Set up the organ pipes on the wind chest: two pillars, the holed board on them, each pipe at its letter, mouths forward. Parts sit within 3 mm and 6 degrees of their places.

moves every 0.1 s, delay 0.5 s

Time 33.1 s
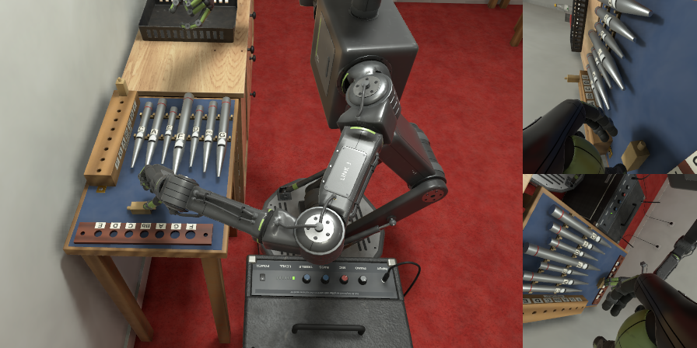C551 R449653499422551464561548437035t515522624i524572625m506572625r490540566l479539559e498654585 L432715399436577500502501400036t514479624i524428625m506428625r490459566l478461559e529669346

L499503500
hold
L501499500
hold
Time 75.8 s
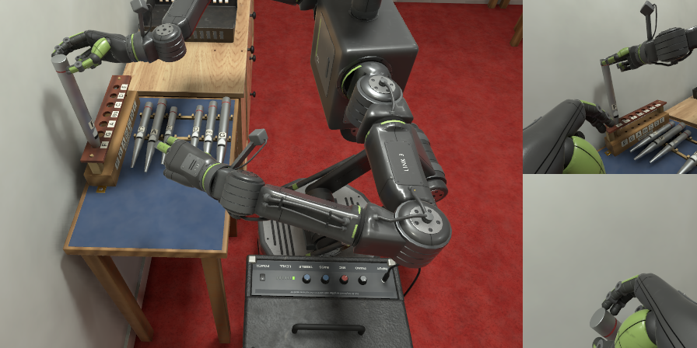C551 R399640433428515432431498572037t515521625i524572625m507573626r490541564l478540558e473630519 L463666391479576561585546473069t515495624i524412626m506411625r490460566l479461560e565649337

hold
hold
hold
R497501496
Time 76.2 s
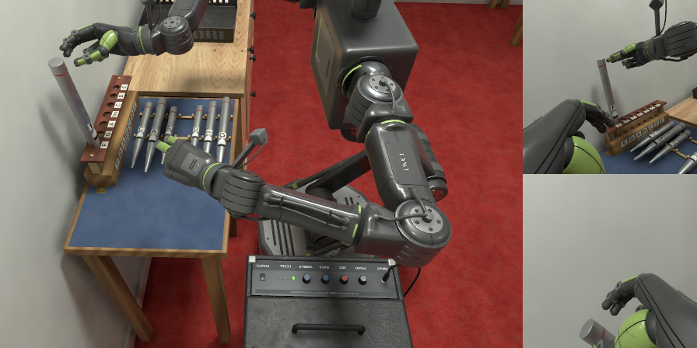C551 R402639436428515432431498572037t515521625i524572625m507573626r490540566l479539559e474629523 L463666391479576561585546473069t515495624i524412626m506411625r490460566l479461560e565649337

R492503491501499500500
R492504490502499499500
R493502493
R495501494
R495501495
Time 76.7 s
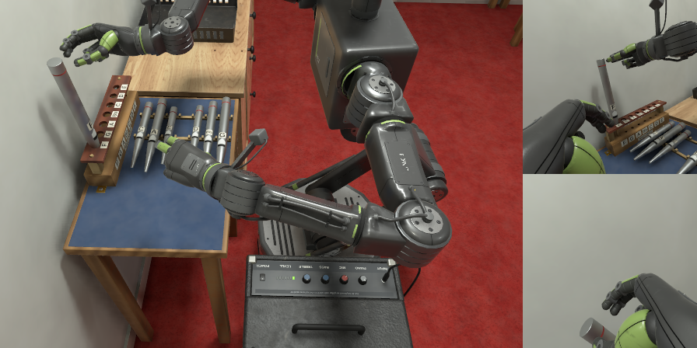C551 R402639436428515432431498572037t515521625i524572625m507573626r490540566l479539559e474629523 L463666391479576561585546473069t515495624i524412626m506411625r490460566l479461560e565649337

R495501496
R496500496
R498499498
R500499500
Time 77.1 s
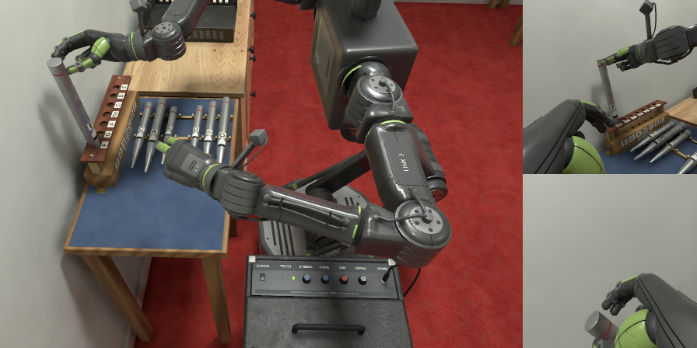C551 R398641432429517432430497572037t515521625i524572625m507573626r490540566l479539559e473630518 L463666391479576561585545473069t515495624i524412626m506411625r490460566l479461560e565649337

hold
hold
hold
Rt500506500i500495500m499494500
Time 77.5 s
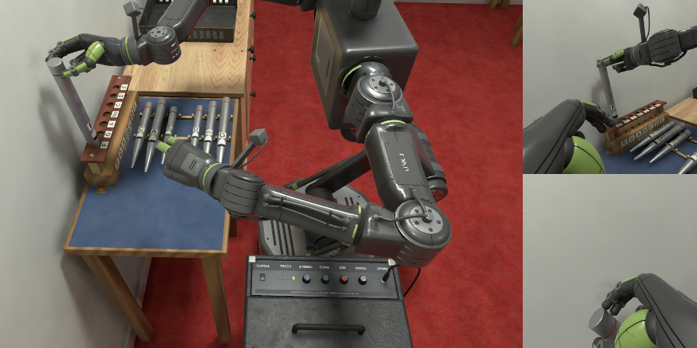C551 R396642429429517432430497572037t515521625i524572625m507573626r490540566l479539559e474632514 L463666391479576561585546473069t515495624i524412626m506411625r490460566l479461560e565649337

hold
Rt500506500i500495500m500494500
Rt500505500i500494500m500494499
Rt500502499i500499500m500498499
Rt500506498i499498499m500497498r500500499l500500499
Ri499499499m500498499r500500497l500500498
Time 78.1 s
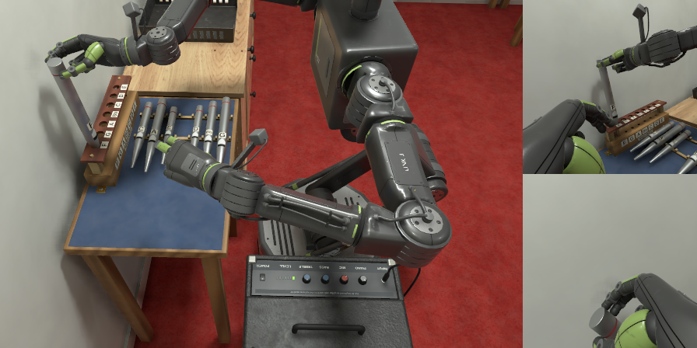C551 R396642429429517432430497572032t515524625i524570626m506570626r490540566l479539559e474632514 L463666391479576561585546473069t515495624i524412626m506411625r490460566l479461560e565649337

R502497502t500507499i499497499m500497499l500500497
R503497504499501499500m500496499r500500497
R503497505498501500500
R504498505t501506499r500501498l500501499
R503500505499500501500
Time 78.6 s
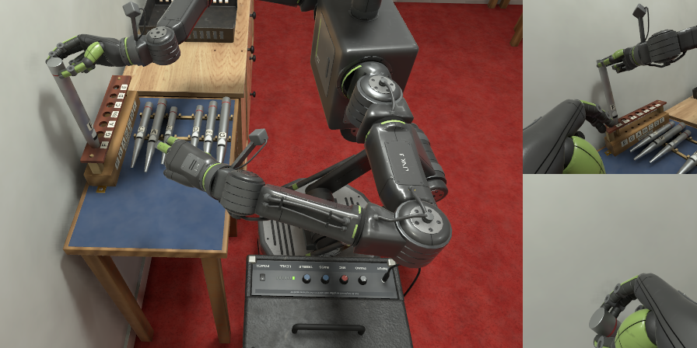C551 R396642429429517432430497572027t515525625i524567626m506567626r490540566l479539559e474632514 L463666391479576561585546473069t515495624i524412626m506411625r490460566l479461560e565649337

R502500504499500501500
R502500503
hold
hold
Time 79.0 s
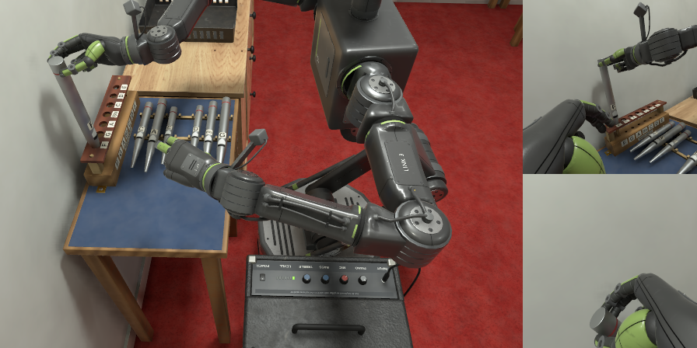C551 R396641430428517432431498572026t514526625i523567625m507567625r490540562l479539556e473631515 L463666391479576561585545473069t515495624i524412626m506411625r490460566l479461560e565649337

hold
Rt501503500i500499500m500498500
Rt499500500i500499500m500499500
Rt500498500i500502500m500502500
